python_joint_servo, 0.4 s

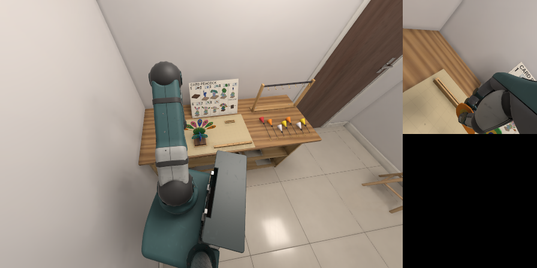R joints 72 46 124 -32 -9, 225 -471 930, -5 -12 -99, 42 -90 9, 0, tips 16 40 124, 21 53 125, 4 52 126. Torso joints 776. Base. Head -78 54. Camera -45 102 1717, 12 -57 -81, -98 -21 0
arm.servo_j([1.253, 0.796, 2.167, -0.560, -0.150])
arm.gripper.move(0.000)
arm.move_thumb(0.016, 0.040, 0.124)
arm.move_index(0.021, 0.053, 0.125)
arm.move_middle(0.004, 0.052, 0.126)
torso.move(0.776)
base.move(0.000, 0.000, 0.000)
head.move(-1.358, 0.950)

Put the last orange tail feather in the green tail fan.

arm.servo_j([1.275, 0.818, 2.161, -0.588, -0.168])
arm.move_thumb(0.017, 0.052, 0.119)
arm.move_index(0.020, 0.045, 0.122)
arm.move_middle(0.004, 0.047, 0.123)
